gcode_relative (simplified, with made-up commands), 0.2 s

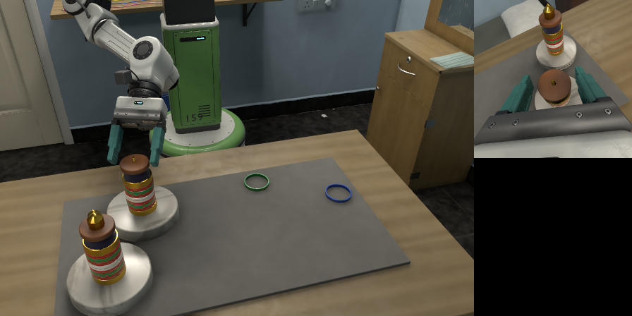R 748 -214 164, 77 -26 -58, -32 -95 0, 73. Base. Camera 1478 -161 669, -79 17 -58, 21 98 -1

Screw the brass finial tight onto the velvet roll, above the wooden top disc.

G91 G1 X0.1 Y-0.1 Z5.7
